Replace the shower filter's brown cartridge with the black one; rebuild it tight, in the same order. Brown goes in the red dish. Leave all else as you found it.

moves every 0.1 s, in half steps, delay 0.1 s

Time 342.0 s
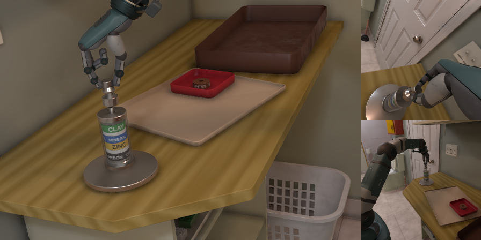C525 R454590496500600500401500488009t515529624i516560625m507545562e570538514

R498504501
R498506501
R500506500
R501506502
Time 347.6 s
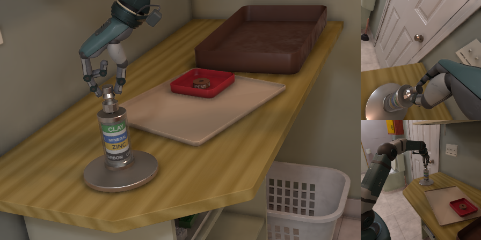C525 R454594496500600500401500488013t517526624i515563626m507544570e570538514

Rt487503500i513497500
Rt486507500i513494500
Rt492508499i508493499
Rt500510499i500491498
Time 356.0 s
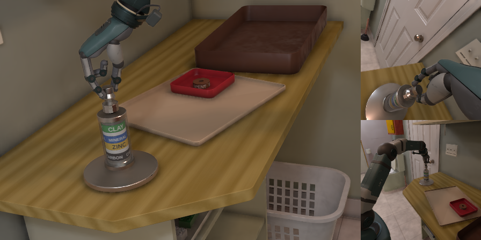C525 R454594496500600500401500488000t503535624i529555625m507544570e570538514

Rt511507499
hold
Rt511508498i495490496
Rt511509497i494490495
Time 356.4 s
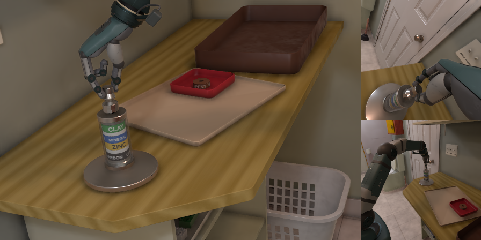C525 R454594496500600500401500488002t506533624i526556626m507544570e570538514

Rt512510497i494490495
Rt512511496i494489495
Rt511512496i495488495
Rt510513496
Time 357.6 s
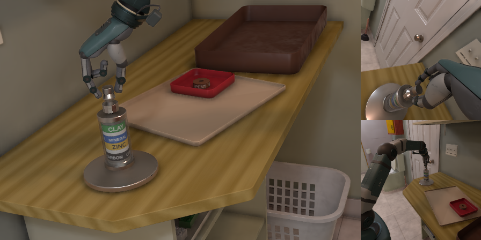C525 R454595496500600500401500488012t507526625i525563626m507544570e570538514

Rt500510499i500491499
Rt508512499i494488497
Rt511512498i493487496
Rt511507499i494490496
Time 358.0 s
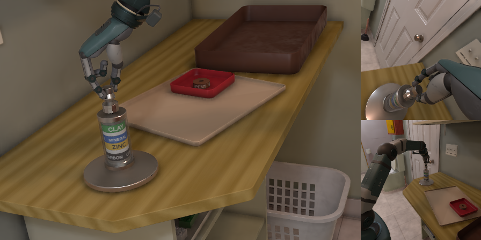C525 R454595496500600500401500488000t503535624i528555625m507544570e570538514

hold
Rt511507498i494491495
Rt512508497i494490495
Rt512509497i493490495
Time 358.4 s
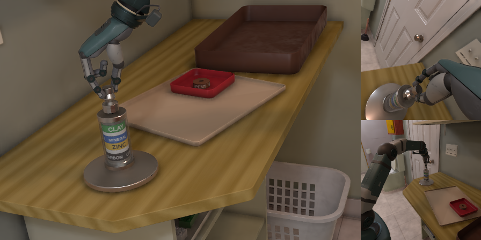C525 R454595496500600500401500488002t505533624i526556626m507544570e570538514

Rt512510497
Rt512511496i495488495
Rt510513496
Rt509514496i499487496
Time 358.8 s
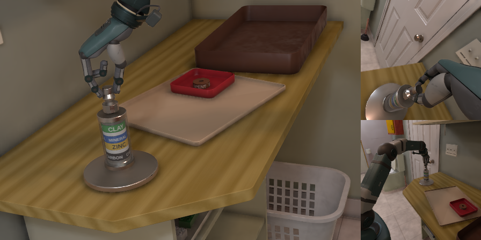C525 R454595496500600500401500488007t511530624i519560626m507544570e570538514

Rt503499500i498502500
Rt502496500i498504500
Ri500504500
Rt496498500i505502500
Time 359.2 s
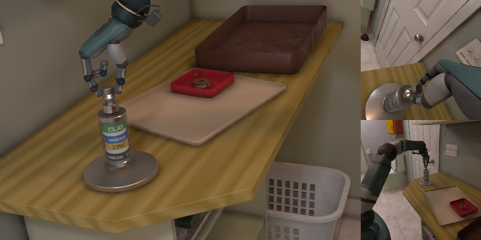C525 R454595496500600500401500488012t516526624i515563626m507544570e570538514

Rt489502500i511499500
Rt485506500i513495500
Rt489508499i510493499
Rt497509499i503492499
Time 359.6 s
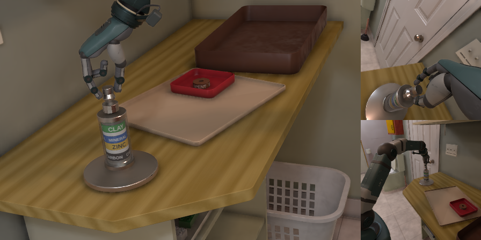C525 R454594496500600500401500488009t504528625i528561626m507544570e570538514

Rt505511499i496489498
Rt510512498i493487496
Rt511507500i494490497
hold
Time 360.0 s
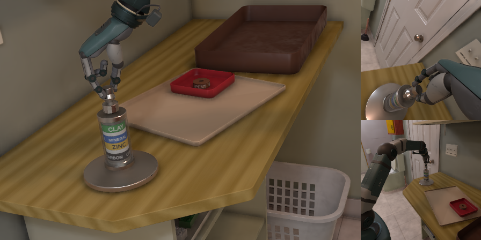C525 R454594496500600500401500488000t503535624i528555625m507544570e570538514

Rt511507499i494491496
Rt511508497i493490495
Rt511509497
Rt512510496i494489495
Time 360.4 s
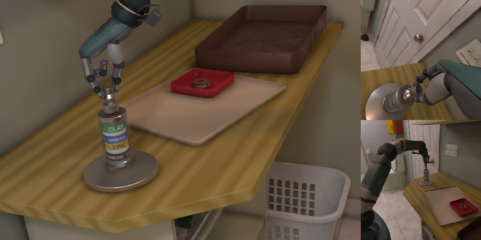C525 R454594496500600500401500488004t506532624i524558626m507544570e570538514

Rt512511496i495489495
Rt511512496i496488495
hold
Rt504500500i498501500
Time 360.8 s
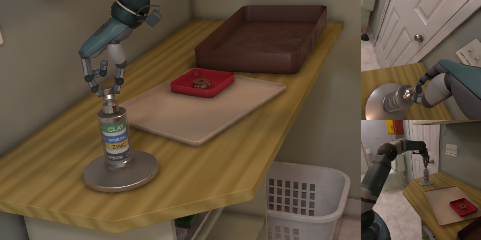C525 R454595496500600500401500488008t514529624i517560626m507544570e570538514

Rt503497500i499503500
Rt502496500i499504500
Rt498497500i502503500
Rt491500500i508500500
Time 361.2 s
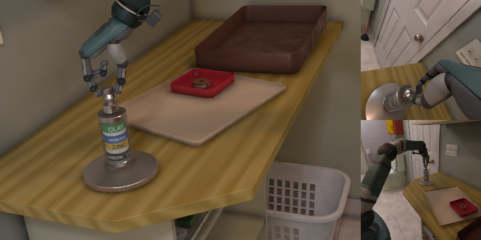C525 R454595496500600500401500488013t516526624i516563626m507544570e570538514

Rt486504500i513496500
Rt487507500i513493500
Rt493508499i506493499
Rt502510499i498490498
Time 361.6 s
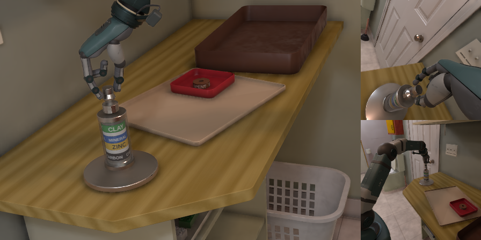C525 R454594496500600500401500488008t502529624i530559626m507544570e570538514

Rt508512498i493488496
Rt510512498i493487496
Rt511507500i495491497
Rt511506499i495491496
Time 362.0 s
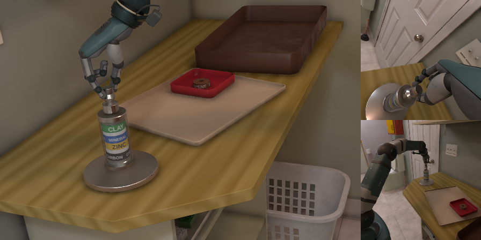C525 R454595496500600500401500488000t503535624i528555625m507544570e570538514

Rt511507499i494491496
Rt512508497i494490495
Rt512509497i494490495
Rt512510496i494489495
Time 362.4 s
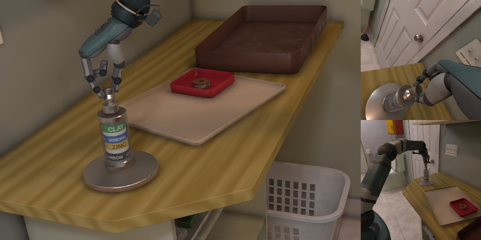C525 R454594496500600500401500488004t507532624i524558626m507544570e570538514

Rt512512496i495488495
hold
Ri499487496
Rt503498500i498502500
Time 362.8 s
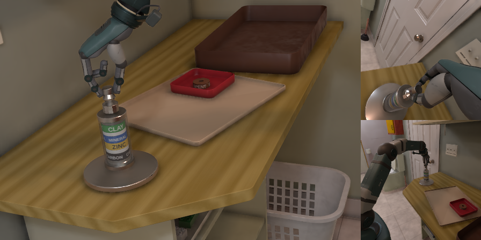C525 R454595496500600500401500488008t514529624i517560626m507544570e570538514

Rt502496500i498505500
Rt500496500i501504500
Rt494498500i506502500
Rt488502500i512498500
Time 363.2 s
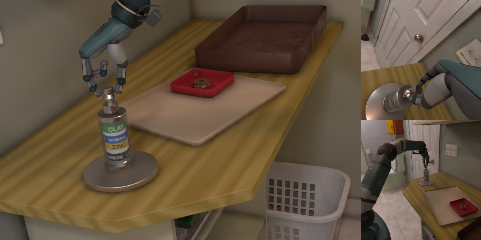C525 R454594496500600500401500488014t516525624i516564626m507544570e570538514

Rt485506500i513494500
Rt490508499i509493499
Rt499510499i502491498
Rt507512499i495488497
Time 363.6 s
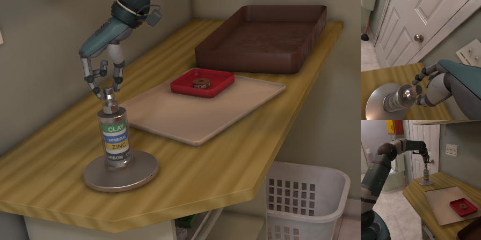C525 R454594496500600500401500488007t501530624i529559626m507544570e570538514

Rt510512498i492487496
Rt511507499i494490497
Ri495491497
Rt511507499i495491496
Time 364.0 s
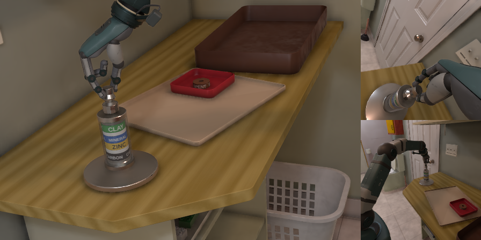C525 R454594496500600500401500488001t504534624i527555626m507544570e570538514

Rt511508498i494490496
Rt512509497i494490495
Ri494489495
Rt512511496i495489495
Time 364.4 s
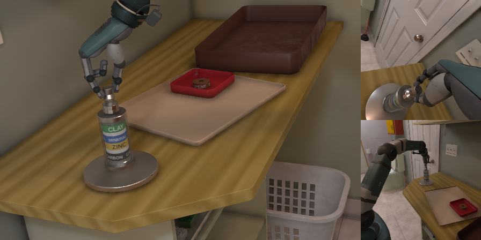C525 R454594496500600500401500488005t508531624i523558626m507544570e570538514

Rt511513496i496488495
hold
Rt504499500i497501500
Rt503496500i498504500
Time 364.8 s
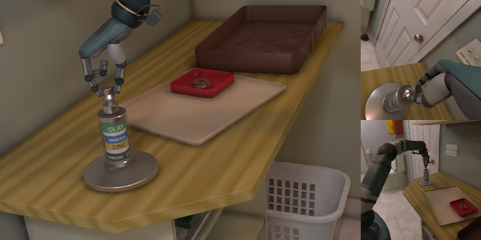C525 R454595496500600500401500488008t514529624i517560626m507544570e570538514

Rt502496500i499504500
Rt497497500i503503500
Rt490501500i509500500
Rt485505500i513495500
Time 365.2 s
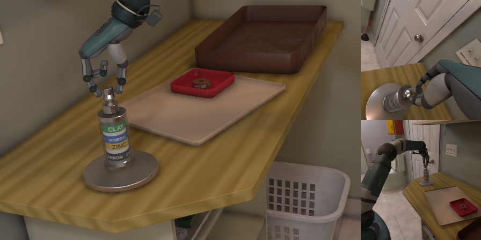C525 R454595496500600500401500488014t516525624i516564626m507544570e570538514

Rt487507500i512493500
Rt495509499i505492499
Rt504511499i497490498
Rt510513498i493487496
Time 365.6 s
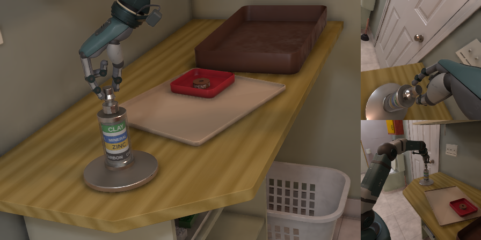C525 R454595496500600500401500488003t501533624i530556625m507544570e570538514

Rt512507500i494490497
Rt511507499
Ri494491496
Rt511508498
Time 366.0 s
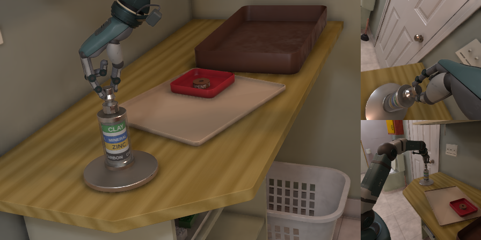C525 R454594496500600500401500488001t505534624i528556626m507544570e570538514

Rt511508497i493490495
Rt512509497
Rt512511496i494489495
Rt511512496i496488495
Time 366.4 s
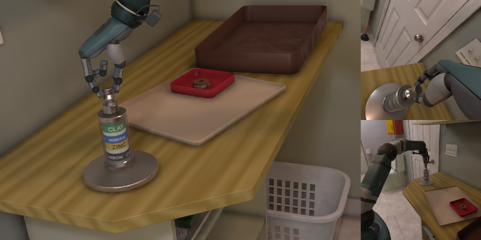C525 R454595496500600500401500488006t509530624i521559626m507544570e570538514

Rt510513496
Rt505513496
Rt503508498i500493498
Rt502499499i499501499
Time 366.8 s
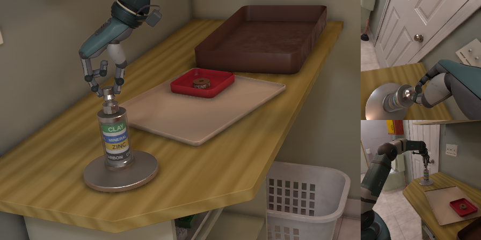C525 R454595496500600500401500488008t514529624i516560626m507544570e570538514

Rt503496500i499505500
hold
Rt501497500
Ri501501500
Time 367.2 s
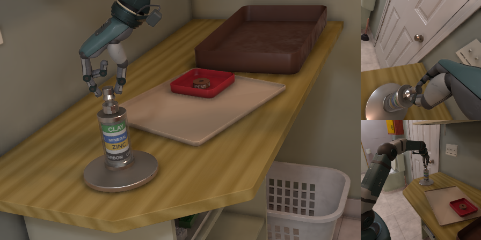C525 R454595496500600500401500488013t516526624i515564625m507544570e570538514

Rt498499500
Rt500501500i500501500
Rt499502500i499502500m500500502
Ri499502500m499500502
Rt499502500i499497500m499499504
Rt500504500i500495500
Rt500504500i500494500
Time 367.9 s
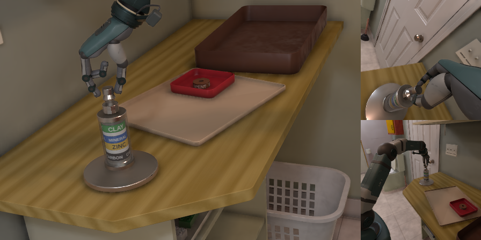C525 R454595496500600500401500488013t515526624i515565626m506544573e570538514

Rt500501500i501494500m500500501
Ri500498499
Rt500507498i501493497m500500499
Rt501513497i502488496m500500497
Rt502516496i503485495
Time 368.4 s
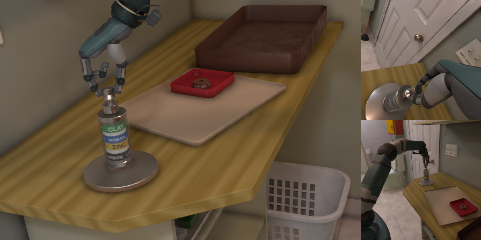C525 R454594496500600500401500488010t515527624i515561626m506543574e570538514

Rm500500497
Rt501516496i502485495m500500497
Rm500500497
Rm500500497
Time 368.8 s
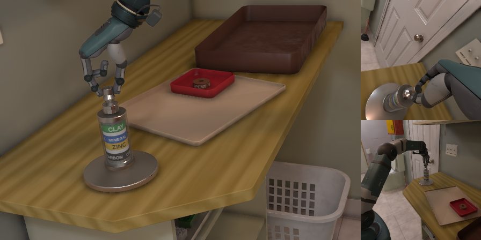C525 R454595496500600500401500488008t515529624i516560625m506544570e570538514

hold
Rt501513497i502487496m500500501
Rt501504499i501497499m500500502
Rt500495500i500505500m500500503
Rt497496500i502504500m500500503
Rt493498500i507502500m500500503
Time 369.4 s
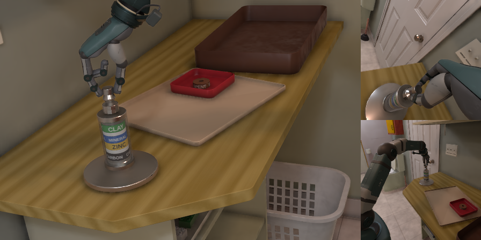C525 R454594496500600500401500488011t515527624i516563625m506544570e570538514

Rt488503500i511497500m500500503
Rt487506500i512494500
Rt492508500i507493500m500501502
Rt501510500i500491499
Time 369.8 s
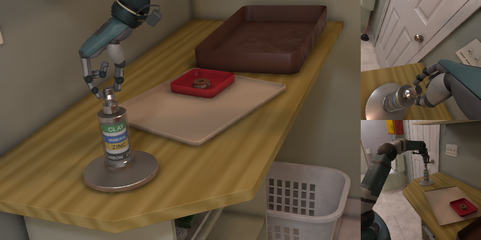C525 R454595496500600500401500488008t502529625i528560626m506544573e570538514

Rt508512499i494488497
Rt510512498i493487495m500500501
Rt511507499i495490496
Ri495491496
